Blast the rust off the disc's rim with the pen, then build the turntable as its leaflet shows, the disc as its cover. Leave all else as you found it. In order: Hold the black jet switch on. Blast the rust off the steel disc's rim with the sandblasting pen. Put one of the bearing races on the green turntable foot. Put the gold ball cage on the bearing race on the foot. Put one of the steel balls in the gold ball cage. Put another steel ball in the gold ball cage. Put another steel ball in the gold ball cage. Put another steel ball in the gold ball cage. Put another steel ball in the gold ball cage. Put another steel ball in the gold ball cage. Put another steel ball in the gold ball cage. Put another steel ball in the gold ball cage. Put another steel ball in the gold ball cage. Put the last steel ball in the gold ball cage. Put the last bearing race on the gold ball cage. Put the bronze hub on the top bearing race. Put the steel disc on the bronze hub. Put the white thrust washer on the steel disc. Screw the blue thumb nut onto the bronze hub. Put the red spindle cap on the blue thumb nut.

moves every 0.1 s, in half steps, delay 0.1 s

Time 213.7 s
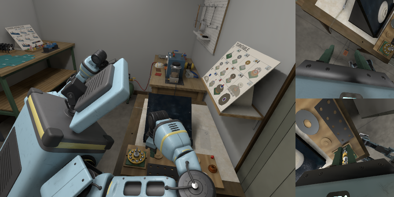C531 R519655382500600500458500409015e541603308 L456619486541591510525499403065e385625502

R400502527500504502500
R418518521500504502500
R444540515
R471560508e503514535
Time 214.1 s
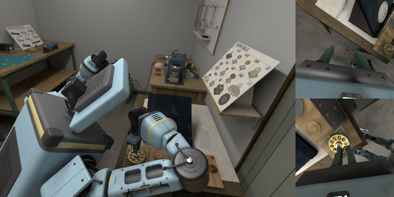C531 R497658388500600499454500411015e540598323 L456619486541590510525499403065e385625502

R492568503e508522517
R500554500502500500500
R500536500
R500516500
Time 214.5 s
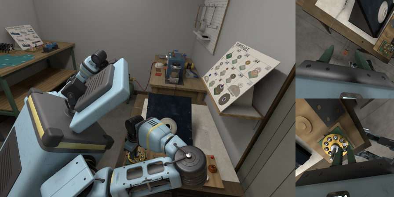C531 R494670388500600500454500411015e541602328 L456619486541591510525499403065e385625502

hold
hold
hold
R500500500
